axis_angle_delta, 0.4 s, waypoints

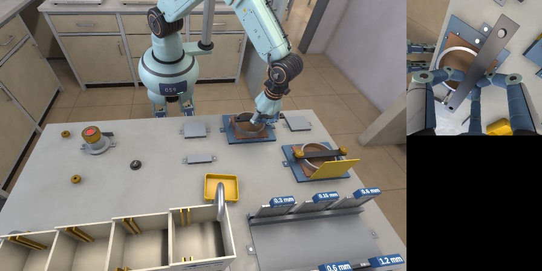R 452 289 899, -14 2 -99, 98 -13 -14, 16, tips 0 -27 132, 8 8 129, -7 8 130. Base. Camera 929 -84 1457, -62 18 -76, 24 97 4

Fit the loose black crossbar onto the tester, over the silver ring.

position: -1.3 -1.1 -0.1; rotation: -0.49 0.87 0.01 1.5; gripper: 0.1; thumb: 0.0 1.2 -0.6; index: -0.9 -0.9 -0.7; middle: 0.8 -0.9 -0.7
